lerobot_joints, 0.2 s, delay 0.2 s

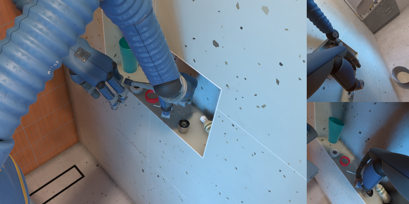R joints 127 -9 -3 107 -48 24 36, 701 -172 35, -1 1 -100, 92 40 -1, 0, tips 30 65 176, 35 86 178, 11 72 101, -19 69 90. L joints 123 19 41 129 8 26 -85, 519 -41 116, 28 -8 -96, -29 94 -17, 60, tips 26 -32 198, 42 -117 200, 11 -118 200, -18 -65 106. Torso joints 402. Camera 99 -708 998, 45 47 -76, 75 -66 4
{"right_j1.pos": 127.2, "right_j2.pos": -9.1, "right_j3.pos": -3.0, "right_j4.pos": 106.6, "right_j5.pos": -48.2, "right_j6.pos": 23.7, "right_j7.pos": 36.1, "right_grip.pos": 0, "right_thumb_x.pos": 29.9, "right_thumb_y.pos": 64.6, "right_thumb_z.pos": 176.5, "right_index_x.pos": 34.5, "right_index_y.pos": 85.8, "right_index_z.pos": 177.9, "right_middle_x.pos": 10.9, "right_middle_y.pos": 71.6, "right_middle_z.pos": 101.4, "right_ring_x.pos": -18.7, "right_ring_y.pos": 68.8, "right_ring_z.pos": 90.3, "left_j1.pos": 123.4, "left_j2.pos": 18.8, "left_j3.pos": 41.0, "left_j4.pos": 128.9, "left_j5.pos": 8.1, "left_j6.pos": 26.0, "left_j7.pos": -85.4, "left_grip.pos": 39, "left_thumb_x.pos": 26.4, "left_thumb_y.pos": -31.9, "left_thumb_z.pos": 197.9, "left_index_x.pos": 41.6, "left_index_y.pos": -117.3, "left_index_z.pos": 199.9, "left_middle_x.pos": 10.9, "left_middle_y.pos": -117.9, "left_middle_z.pos": 199.7, "left_ring_x.pos": -18.3, "left_ring_y.pos": -64.8, "left_ring_z.pos": 106.4, "t1.pos": 401.5}

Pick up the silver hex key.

{"right_j1.pos": 130.9, "right_j2.pos": 2.7, "right_j3.pos": 3.7, "right_j4.pos": 111.4, "right_j5.pos": -52.3, "right_j6.pos": 12.5, "right_j7.pos": 45.4, "right_grip.pos": 0, "right_thumb_x.pos": 31.4, "right_thumb_y.pos": 74.2, "right_thumb_z.pos": 171.9, "right_index_x.pos": 35.6, "right_index_y.pos": 77.9, "right_index_z.pos": 174.1, "right_middle_x.pos": 11.0, "right_middle_y.pos": 71.0, "right_middle_z.pos": 101.7, "right_ring_x.pos": -18.7, "right_ring_y.pos": 68.5, "right_ring_z.pos": 90.4, "left_j1.pos": 123.3, "left_j2.pos": 18.8, "left_j3.pos": 40.9, "left_j4.pos": 128.9, "left_j5.pos": 8.1, "left_j6.pos": 26.0, "left_j7.pos": -85.4, "left_grip.pos": 39, "left_thumb_x.pos": 26.2, "left_thumb_y.pos": -31.7, "left_thumb_z.pos": 197.9, "left_index_x.pos": 41.6, "left_index_y.pos": -117.5, "left_index_z.pos": 200.0, "left_middle_x.pos": 10.9, "left_middle_y.pos": -117.8, "left_middle_z.pos": 200.0, "left_ring_x.pos": -18.3, "left_ring_y.pos": -64.8, "left_ring_z.pos": 106.5, "t1.pos": 401.6}
